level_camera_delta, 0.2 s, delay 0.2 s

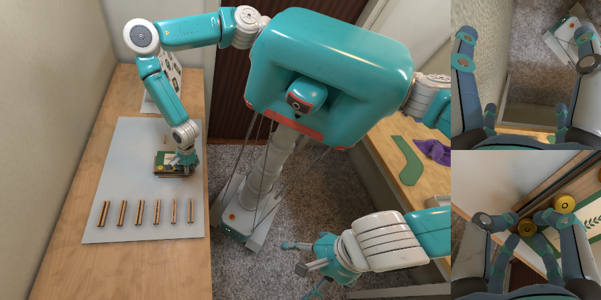R -60 739 451, 0 100 -1, -18 1 98, 29, tips 0 -21 123, 21 0 123, 0 21 123, -21 0 123. L 268 495 74, 0 100 0, -87 0 49, 126, tips 0 73 123, 73 0 123, 0 -73 123, -73 0 123. Base. Camera 793, 11 79 60, 99 -13 0

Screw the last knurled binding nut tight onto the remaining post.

R500504500501454501501t500500500i500500500m500500500r500500500 L500500500500500500500 B500500500
